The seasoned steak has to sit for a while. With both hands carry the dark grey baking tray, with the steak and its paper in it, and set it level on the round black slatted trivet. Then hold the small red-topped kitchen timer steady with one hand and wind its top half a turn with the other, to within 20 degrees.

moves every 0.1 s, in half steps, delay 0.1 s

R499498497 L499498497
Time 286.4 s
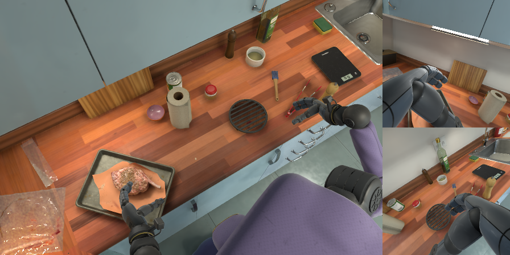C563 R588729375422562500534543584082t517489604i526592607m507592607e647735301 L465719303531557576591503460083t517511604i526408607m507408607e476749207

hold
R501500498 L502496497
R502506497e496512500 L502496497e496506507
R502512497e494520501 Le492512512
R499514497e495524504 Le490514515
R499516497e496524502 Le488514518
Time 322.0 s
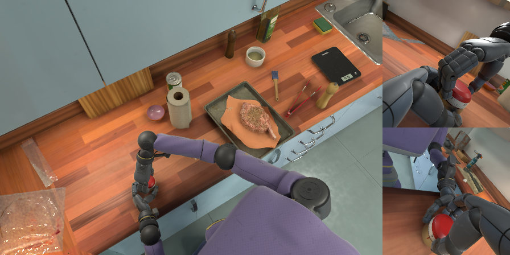C563 R454791335500600500467500405047t517509606i526572607m507572607e530755345 L454799333536534587592500462051t517493606i526427607m507427607e483799215

Rt503541487i500470490m500482496 Lt503461490i500526493m500514498
Rt503539488i500472490m500484496 Lt504460488i500527491m500515497
Rt502535490i500474492m500485497 Lt504459487i500529491m500517497
Rt501530493i500478494m500487497
Rt500524496i500482496m500490498 Lt504462489i500528492m500516497
R502496496500508500500t500519497i500485497m500492499 Lt503467492i500524494m500514498
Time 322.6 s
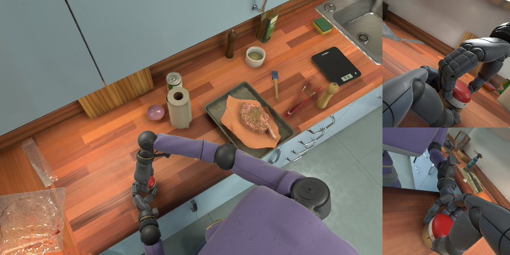C563 R454791335500600500467500405046t517509606i526571607m507571607e530755345 L454799333536534587592500462048t516491606i526427607m507427607e483799215

R502496496500524500500t500516498i500488498m500493499 Lt502473494i500520495m500511498
R503496499500544500500t500514499i500489498m500494499 Lt502478496i500516497m500509499
R503496499500562500500t501517498i500488498m500493499 Lt502482498i500514498m500508499
R503496499499574502500t502524496i500483496m500491498 Lt502483498i500513498m500507499
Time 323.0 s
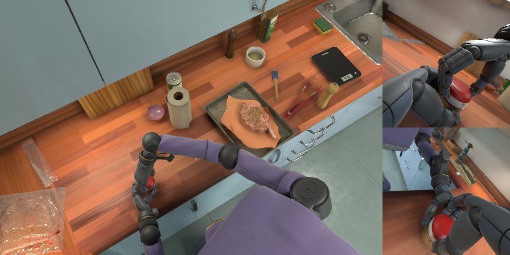C563 R454791335500600501441501419047t516508606i526571607m507571607e536761348 L454799333536534587592500462049t517491606i526427607m507427607e483799215

R503496497499578502500t502531494i500479495m500488498 Lt502480497i500515497m500508499
R502496496500578500500t503532493i500477494m500487498 Lt502474495i500518496m500510498
R502496496498578499500 Lt503467493i500523494m500513498
R502496496497580501500t503531493i500478494 Lt503464491i500525493m500514498
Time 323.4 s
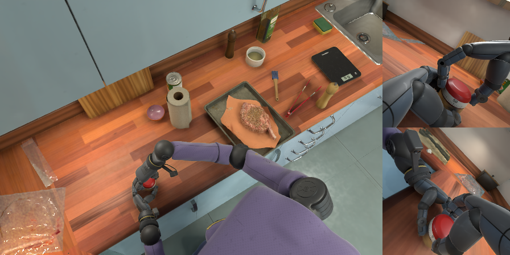C563 R454791335500600501407501464046t516509606i526571607m507571607e545769350 L454799333536534587592500462048t516491606i526428606m507428606e483799215

R501496498499578502500t503529494i500479495m500488498 Li500525493
R501494498500578500500t502527495i500481495m500489498e498516484
R502494496500578500500t502525496i500483496m500490498 Lt504466492i500523494m500513498
R501496498500578500500t502523496i500484496m500491498 Lt503468493i500522495m500512498
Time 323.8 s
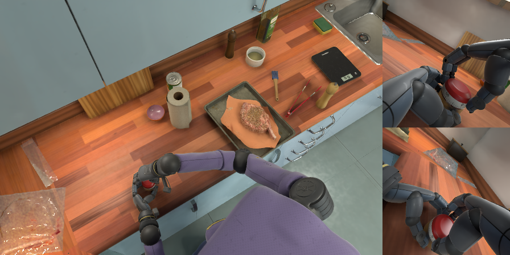C563 R454791335500600501402500521047t517509606i526571607m507571607e546773346 L454799333536534587592500462048t516491606i526428607m507428607e483799215

R501496498500578500500t502521497i500485497m500491499 Lt503471494i500520495m500511498
R501494498500580500500t502520497 Lt503473495i500518496m500510498
R503494499500580500500 Lt503474496i500517497m500509499
R501496498500578500500t501521497 Lt502475496
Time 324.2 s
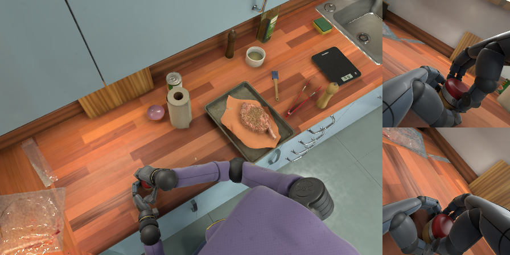C563 R454791335500600500430500571047t517509606i526571607m507572607e540775337 L454799333536534587592500462048t517492606i526428607m507428607e483799215

R502496496498578499500t501522496i500483496e454476469 Lt502476496i500516497
R503496497500568500500t501523496m500490498e458462491 Lt502474495i500517496
R503494499500550500500t502524496i500482496m500489498e466464498 L502498501t502472495i500518496m500510499
R503496499498538499500e473470497 Lt502470494i500520495m500511498
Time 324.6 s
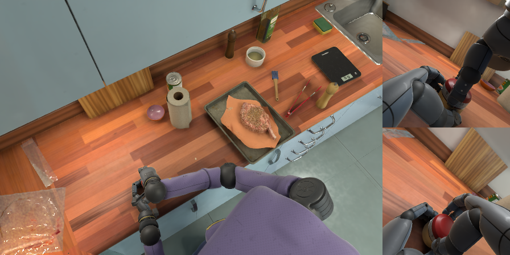C563 R454791335499600501471499596047t517509606i526571607m507572607e532770333 L454799333536534587592500462048t517492606i526428607m507428607e483799215

R503496499498532499500e477472499
R502496496498530499500e473450517
R502498496498540499500e464416532 Lt503470494
R502496501498554499500e456396522
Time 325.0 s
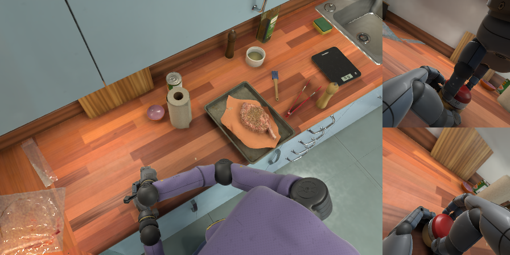C563 R454791335499600501496499600047t517509606i526571607m507572607e526759336 L454799332536534587592500462048t516492606i526428606m507428606e483799215

R504496502498560499500e455408498
R504496502500554500500e464436482
R504496502500540500500e476462479
R504494502500522500500
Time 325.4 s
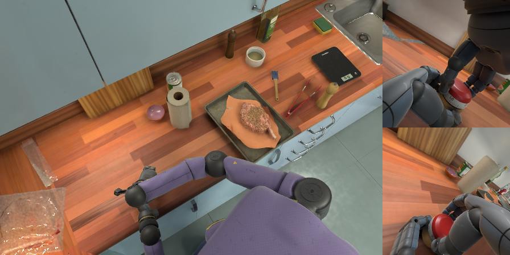C563 R454791335500600501533499594047t517509606i526571607m507571607e519745334 L454799333536534587592500462048t517492606i526428607m507428607e483800215

Lt503471494m500510498
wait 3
L501498498t502474496i500517497m500509499
L500498496t501488499i500508499m500504499
L500496496t500501500i500499500m500499500
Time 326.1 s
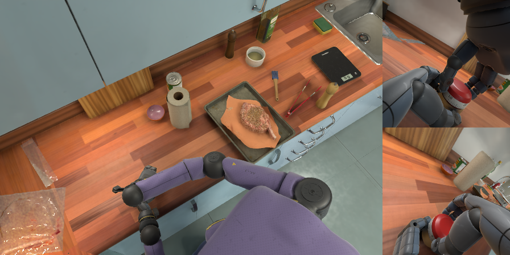C563 R454791335500600501536499593047t517509606i526571607m507571607e518745334 L454799333536534587592500462049t517492606i526428607m507428607e483799215

R504490500e498488504 L499496493t500503500i500497500m500497500
R511478505e502476516 L496492485t500504500i500496500m500496500
R517466512e508466527 L493486475t500513499i500487500m500488500
R534460521498498499500e522456551 L488478462t500514499i500487500m500487500
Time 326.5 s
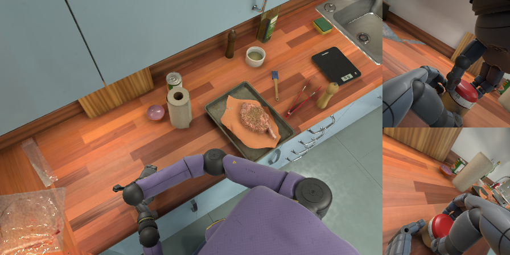C563 R456787336500600501536499593047t518509606i526571607m507571607e519740337 L453798330536534587592500462061t517498606i526422607m507422607e482799212

R554460532498492499500t500524496m500490498e536450572 L482472451t500510500
R574466541500484500500e556444587 L478460445
R588472544500478500500e572434590 L481450444
R595480547498476499500e582432583 L485450450
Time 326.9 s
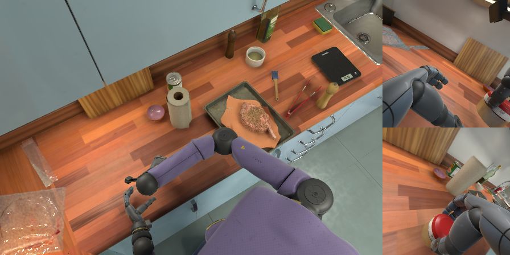C563 R470780344499600501526499597047t517509606i526571607m507571607e530728355 L448791318536534587593500462080t517508605i526412607m507412607e477798202

R597486548498474499500e587450572 L487456460t500499500
R593490551499474497500e597472568 L489466469
R588490553499472497500e603484560 L492474479
R583488560500472500500e610488552 L497486488
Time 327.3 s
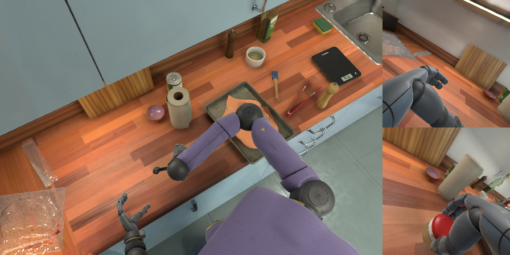C563 R489779355500600500506500600047t517509606i526571607m507571607e551720370 L446784311536534587593500462079t517507605i526412607m507412607e473797197

R577484568500472500500e615484541 L500492496
R570482576500474500500e615484530 L503498499
R563478582500474500500
R556478583501472498500
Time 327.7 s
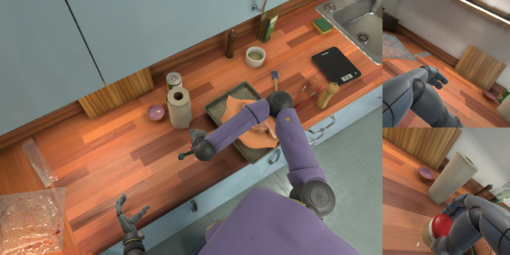C563 R505775372500600500486500599047t517509606i526571607m507571607e577717377 L446783311536534587592500462079t517507605i526412607m507412607e473796196

R549476589501472498500
R542474590500472500500
R536472594500472500500
R531472594500472500500
